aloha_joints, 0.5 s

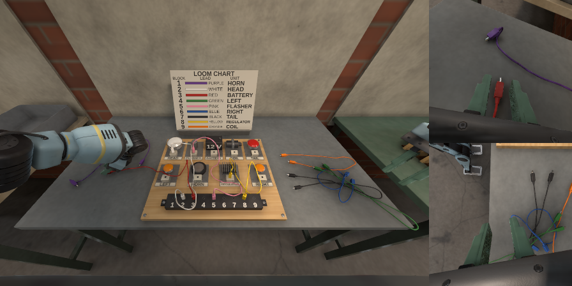R joints 140 87 -105 104 111 -99 95, 384 -462 232, -8 28 -96, 97 26 0, 28. L joints 112 33 -126 69 68 -96 -35, 542 464 35, -17 78 -60, 98 21 0, 28. Torso joints 430. Base. Head 0 45. Camera 183 0 543, 71 0 -70, 0 -100 0
[1.946, 0.581, -2.197, 1.212, 1.186, -1.682, -0.618, 0.25, 2.438, 1.518, -1.834, 1.819, 1.939, -1.723, 1.664, 0.25, 0.430, 0.000, 0.000, 0.000, 0.000, 0.778]

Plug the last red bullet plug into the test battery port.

[1.915, 0.555, -2.223, 1.155, 1.204, -1.641, -0.617, 0.00, 2.434, 1.517, -1.838, 1.818, 1.938, -1.719, 1.662, 0.25, 0.431, 0.000, 0.000, 0.000, 0.000, 0.778]
